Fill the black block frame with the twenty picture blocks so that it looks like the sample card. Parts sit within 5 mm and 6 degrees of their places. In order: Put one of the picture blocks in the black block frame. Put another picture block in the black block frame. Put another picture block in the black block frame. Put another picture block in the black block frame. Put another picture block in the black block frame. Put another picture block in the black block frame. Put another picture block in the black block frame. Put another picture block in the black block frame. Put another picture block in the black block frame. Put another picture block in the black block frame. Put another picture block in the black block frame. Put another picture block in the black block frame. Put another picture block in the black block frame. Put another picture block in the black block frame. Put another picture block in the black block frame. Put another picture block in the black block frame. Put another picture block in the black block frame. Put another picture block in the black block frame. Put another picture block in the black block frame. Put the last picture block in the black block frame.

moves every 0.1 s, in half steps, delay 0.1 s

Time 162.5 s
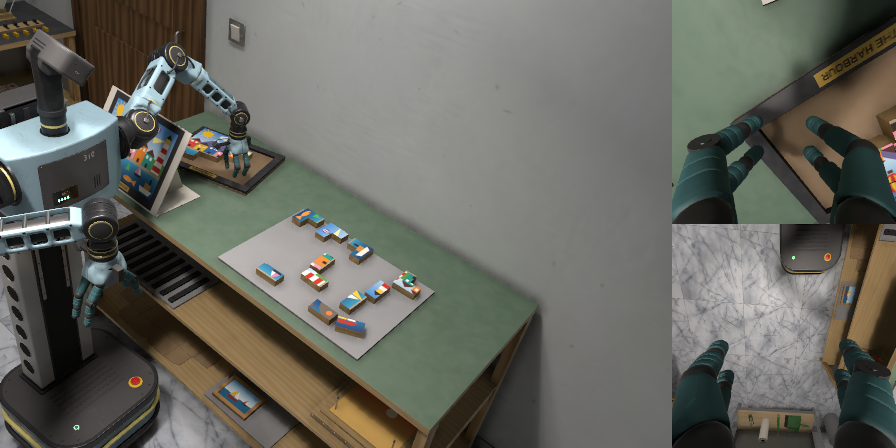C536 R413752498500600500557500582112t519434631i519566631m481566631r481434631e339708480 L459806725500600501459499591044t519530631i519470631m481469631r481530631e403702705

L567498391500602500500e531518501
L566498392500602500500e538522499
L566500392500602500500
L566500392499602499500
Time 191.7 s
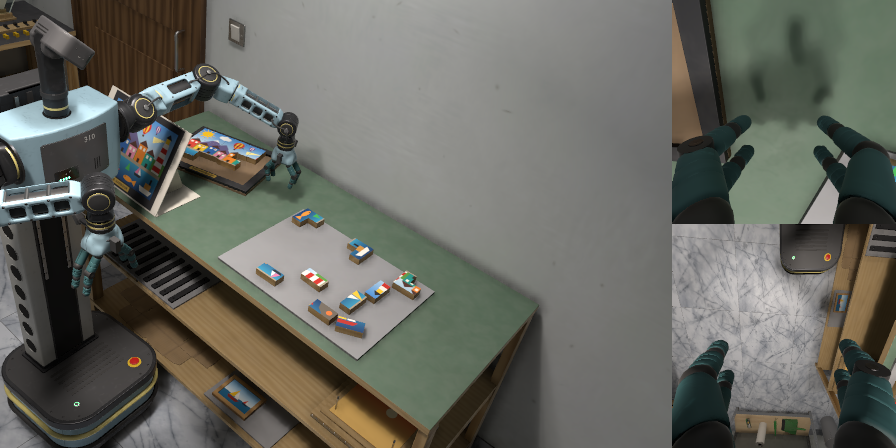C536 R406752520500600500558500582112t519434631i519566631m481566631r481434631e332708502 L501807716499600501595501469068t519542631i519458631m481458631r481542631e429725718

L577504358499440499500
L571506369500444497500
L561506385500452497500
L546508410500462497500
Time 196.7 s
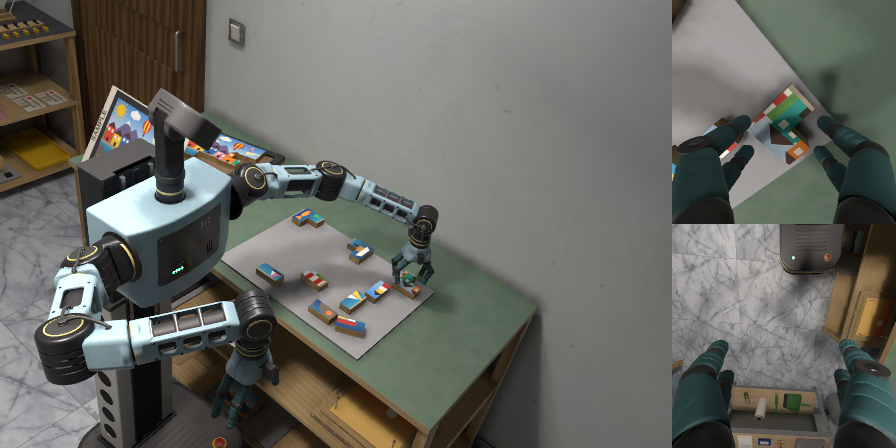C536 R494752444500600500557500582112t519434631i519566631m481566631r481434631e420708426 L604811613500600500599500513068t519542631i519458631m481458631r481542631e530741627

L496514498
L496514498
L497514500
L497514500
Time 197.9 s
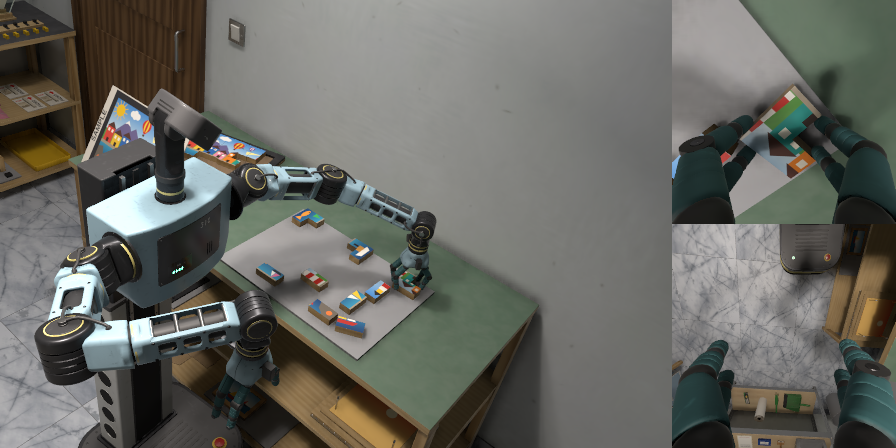C536 R494752444500600500557500582112t519434631i519566631m481566631r481434631e420708426 L604816613500600500599500513058t519536631i519462632m481463632r481537631e530743625

Lt500498499i500508499m500508499r500493499
Lt500494499i500514498m500514498r500487498
Lt500492499i500515498r500485498
Lt500492499i500513498
hold
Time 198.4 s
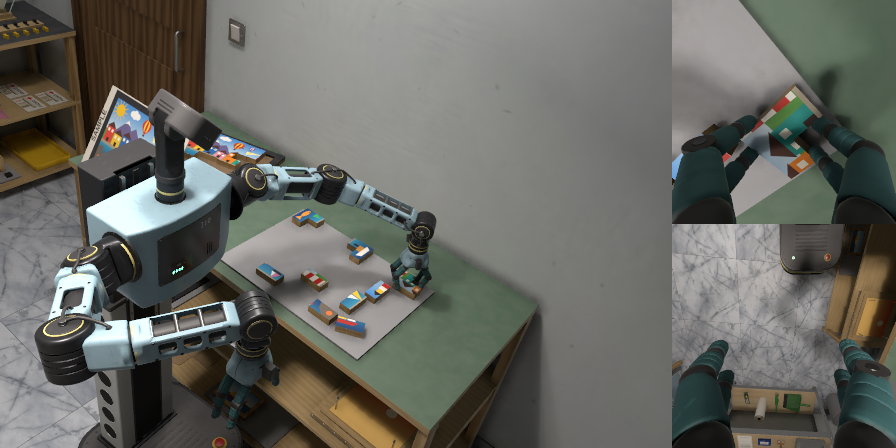C536 R494752444500600500557500582112t519434631i519566631m481566631r481434631e420708426 L604816613500600500599500513056t518535631i519464631m481464631r481536631e530743625

hold
L497486500
L497474500
L497456500
L496446501
L487450510500490500500
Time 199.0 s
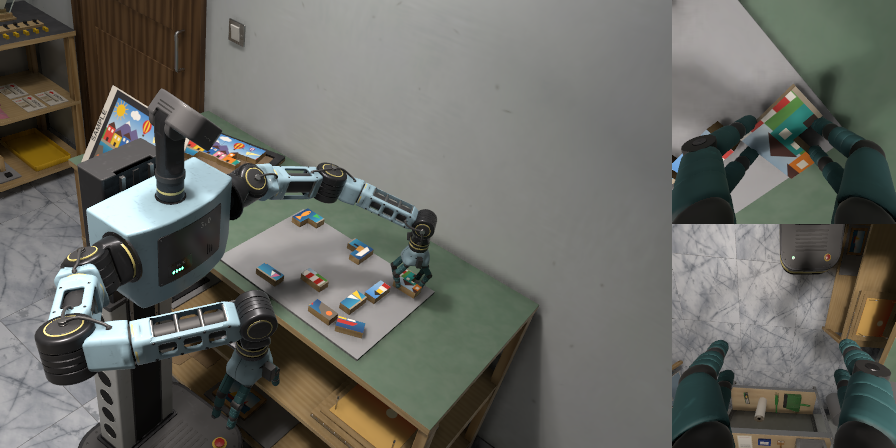C536 R494752444500600500557500582112t519434631i519566631m481566631r481434631e420708426 L604812613500600501599499513056t518535631i519464631m481464631r481536631e530741627

L474462522499478501500
L457476544499458501500
L439484567500440500500
L422486586500422500500
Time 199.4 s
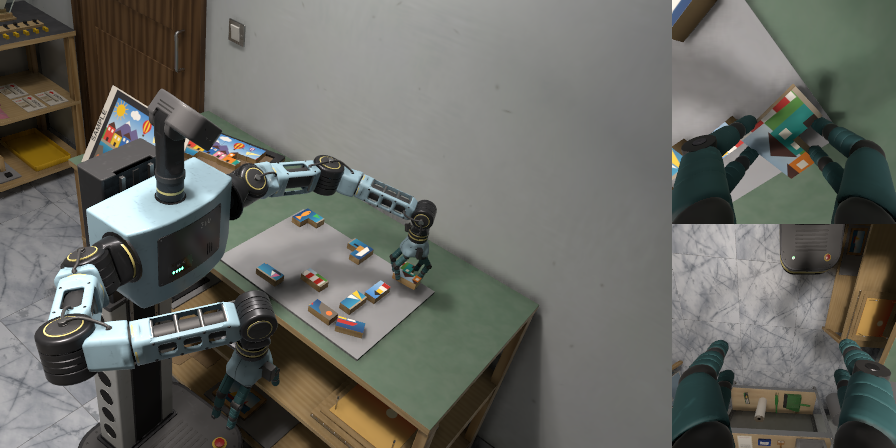C536 R494752444500600500557500582112t519434631i519566631m481566631r481434631e420708426 L601806617500600500597500526056t518535631i519464631m481464631r481536631e525736634

L409488598500410500500
L402488605499400501500
L399492608499396501500
L399492611499396501500
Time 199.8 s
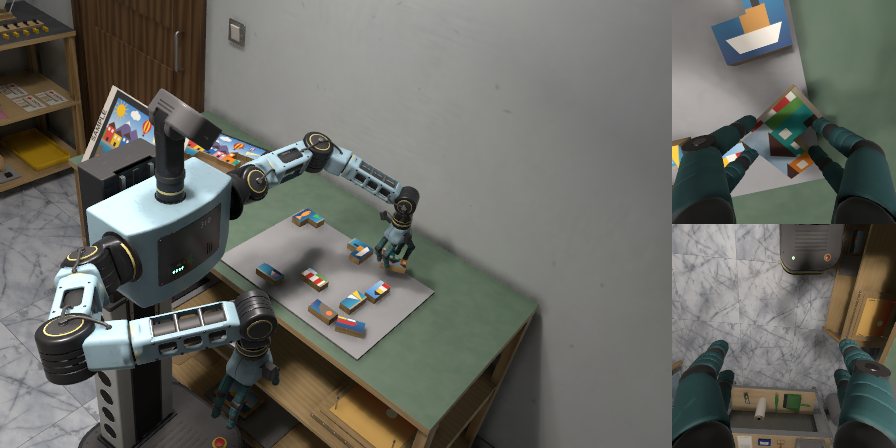C536 R494752445500600500557500582112t519434631i519566631m481566631r481434631e420708426 L585805634501600501569499572056t518535631i519464631m481464631r481536631e514722644

L397494612499396501500e433424528
L399496614499396501500
L397496612499394501500
L397498612499394501500
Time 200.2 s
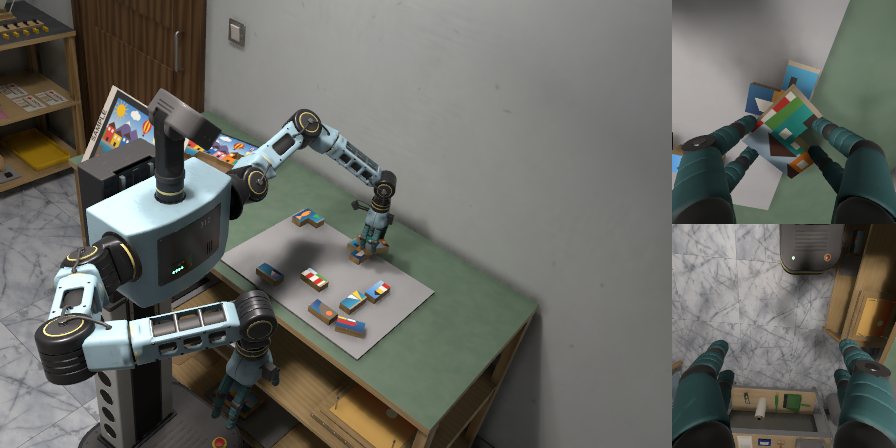C536 R494752444500600500557500582112t519434631i519566631m481566631r481434631e420708426 L572805649501600500527500596056t518535631i519464631m481464631r481536631e504710648

L399496611500396500500
L399496611500396500500
L399498611500396500500
L399498611500396500500e459480506
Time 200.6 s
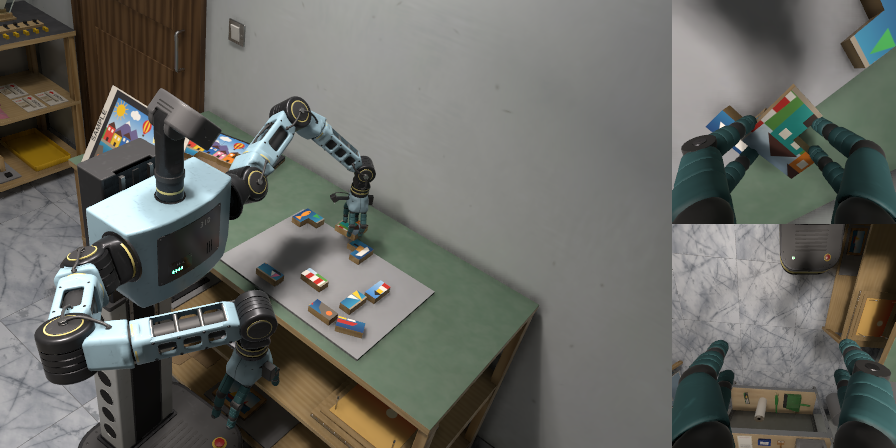C536 R494752444500600500557500582112t519434631i519566631m481566631r481434631e420708426 L554805668501600500464500593056t518535631i519464631m481464631r481536631e496703649

L399498611500398500500e463490508
L399500611500398500500e467498509
L399500611501398501500e473504509
L399500611501396501500
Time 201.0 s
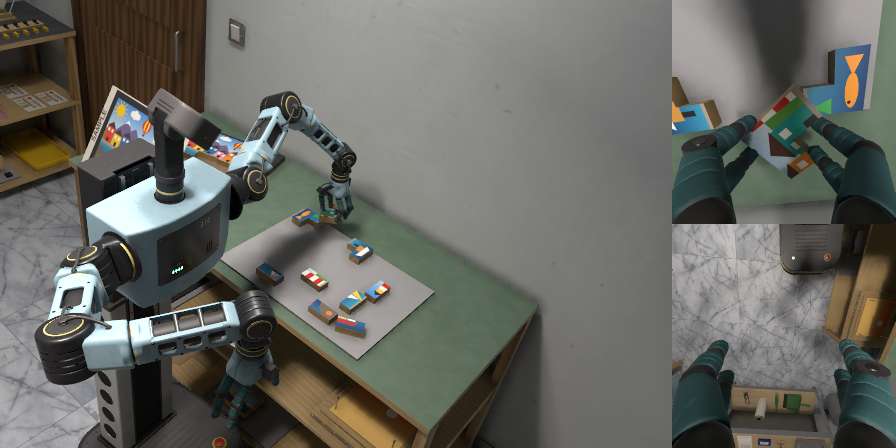C536 R494752444500600500557500582112t519434631i519566631m481566631r481434631e420708426 L541805683501600500424501565056t518535631i519464631m481464631r481536631e490702650

L400500610501398501500
L400502610500398500500
L401502608500400500500
L409502601500406500500i499513498m499513498r499487498
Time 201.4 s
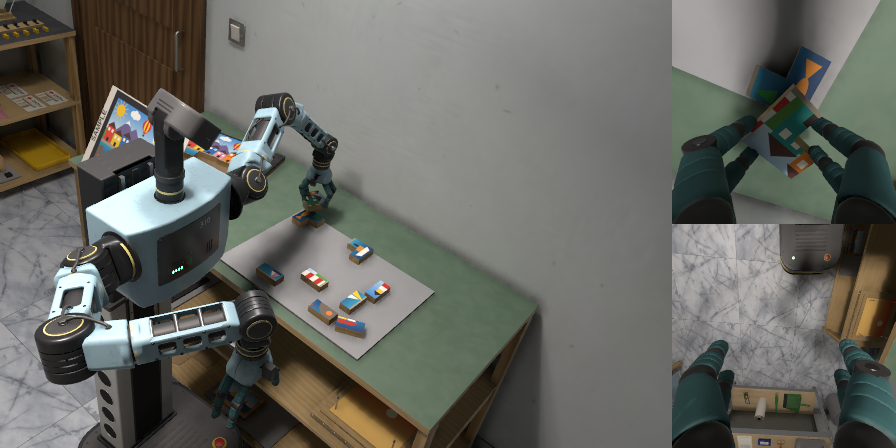C536 R494752444500600500557500582112t519434631i519566631m481566631r481434631e420708426 L525806700501600500401501515056t518535631i519464631m481464631r481536631e487706652

L420502587501418501500e491548517
L439504567501438501500i499513498m499513498r499487498
L457504547501456501500i499512498m499513498r499487498
L474502528501474501500i499512498m499513498r499487498
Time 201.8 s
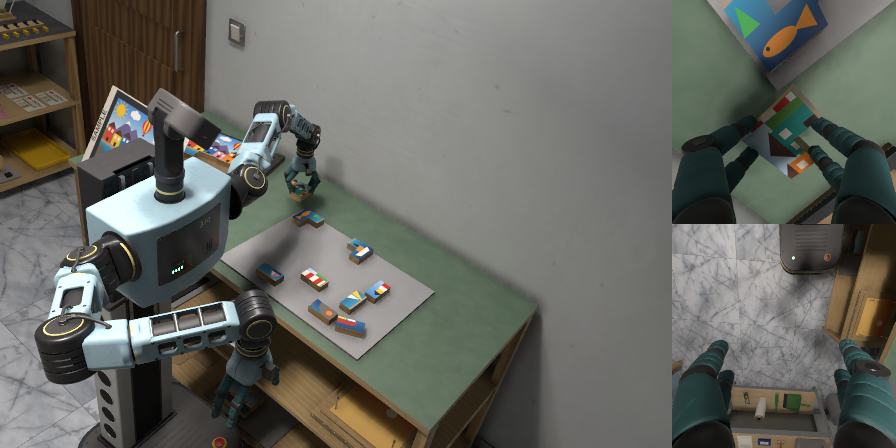C536 R494752445500600500557500582112t519434631i519566631m481566631r481434631e420708426 L513806715501600499405500470055t518535631i519464631m481464631r481536631e486713654

L487500512i499512498m499513498r499487498
Li499513498m499513498r499487498
Li499513498m499513498r499487498
Li499512498m499513498r499487498
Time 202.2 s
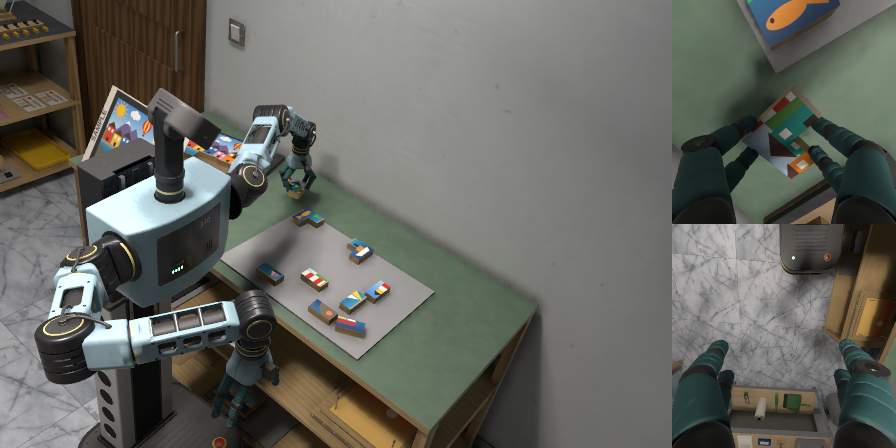C536 R494752444500600500557500582112t519434631i519566631m481566631r481434631e420708426 L511807716500600500407500464055t518535631i519464631m481464631r481536631e486714654

Li499512498m499513498r499487498
Li498512498m498513498r498487498
Li498513499m498513498r498487498 B493501500
Li498513499m498513498r498487498 B482502500
Li498512499m498513498r498487498 B469503500
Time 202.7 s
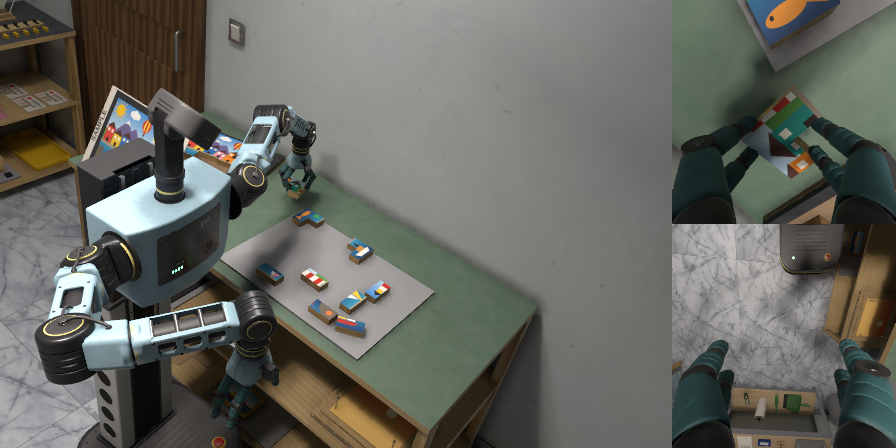C536 R493753446499600500557500582112t519434631i519566631m481566631r481434631e418708428 L510806718499600500407500464056t518535631i519464631m481464631r481536631e484714657

Li498513498m498513498r498487498 B458504500
Li498513498m498513498r498487498 B447505500
Li498513498m498513498r498487498 B440506500
Li498512498m498513498r498487498 B436507500
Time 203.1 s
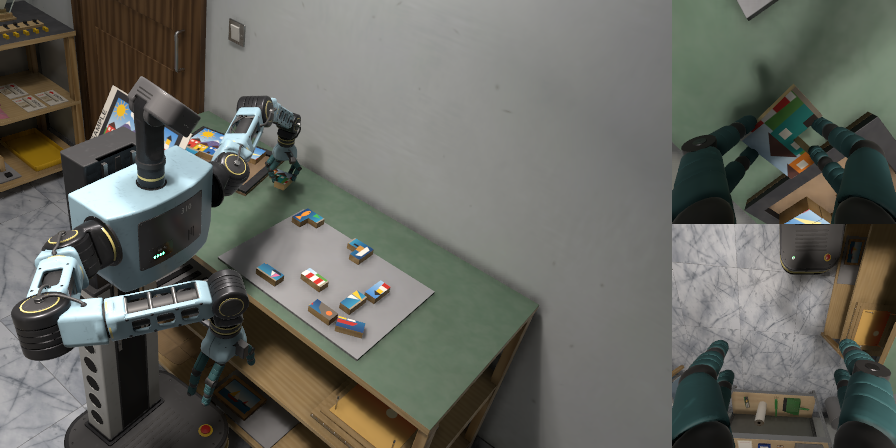C536 R476752460500600500557500582112t519434631i519566631m481566631r481434631e402708442 L493807732500600500407500464055t518535631i519464631m481464631r481536631e468714670

Li498512498m498513498r498487498 B434507499
Li498512498m498513498r498487498 B435507499
Li498513499m498513498r498487498 B439506500
Li498513499m498513498r498487498 B446506500
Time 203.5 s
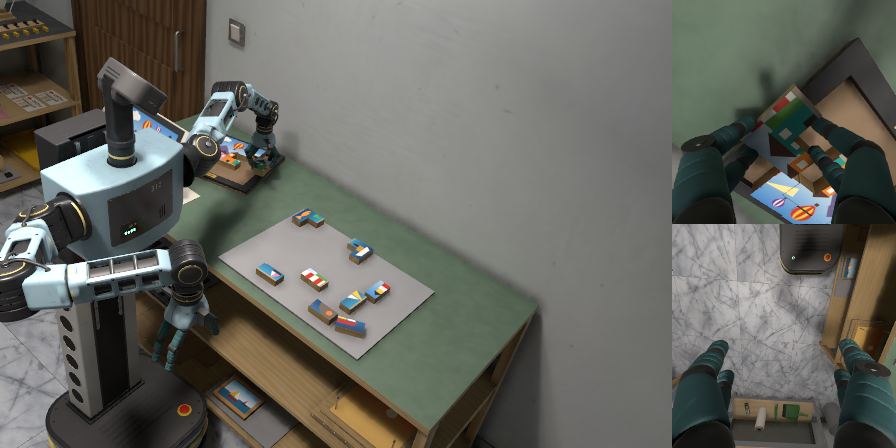C536 R455752478500600500557500582112t519434631i519566631m481566631r481434631e382708460 L473807750500600500407500464056t518535631i519464631m481464631r481536631e448714688

Li498513499m498513498r498487498 B455505500
Li498513498m498513498r498487498 B467503500
Li498513498m498513498r498487498 B479502500
Li498513498m498513498r498487498
